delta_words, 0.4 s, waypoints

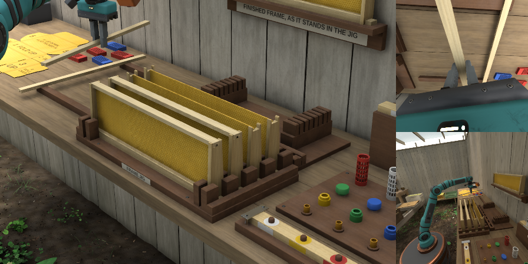R -294 577 1831, 0 100 0, -83 0 56, 18. Base. Camera 1550, -1 43 90, 100 2 0

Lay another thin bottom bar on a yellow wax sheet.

R right 93 up 36 near 155 ccw 30 close 18 B500500500
